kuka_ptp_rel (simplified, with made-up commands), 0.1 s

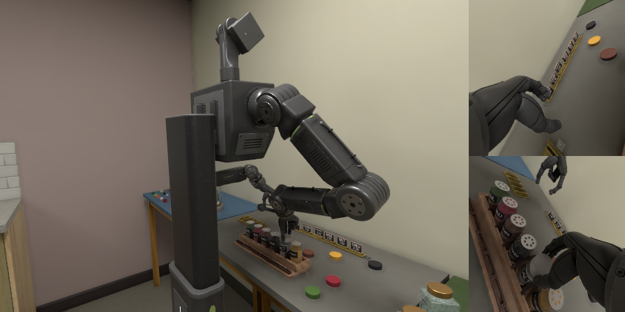R joints 21 43 -93 126 -16 -66 70, 243 -54 925, -1 1 -100, 87 50 0, 38, tips 12 11 105, 20 62 105, 5 62 105, -8 35 47, -18 35 43. L joints -16 25 -13 120 -156 61 172, 373 167 956, 0 0 -100, -87 50 0, 45, tips 13 -10 105, 20 -68 105, 6 -68 106, -9 -34 55, -18 -33 50. Torso joints 938. Base. Camera -426 -726 1341, 55 83 -11, 83 -56 -3

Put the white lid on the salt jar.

R: PTP_REL {A1 -0.17, A2 -0.16, A3 -0.02, A4 -0.72, A5 -0.26, A6 0.51, A7 0.22}
R: GRIP(23.2)
R: SET_thumb({thumb_x 0.0, thumb_y 6.7, thumb_z -3.8})
R: SET_index({index_x -1.1, index_y -3.0, index_z -1.9})
R: SET_middle({middle_x 0.3, middle_y -2.1, middle_z -2.0})
R: SET_ring({ring_x -1.0, ring_y 0.9, ring_z 0.2})
L: GRIP(45.2)
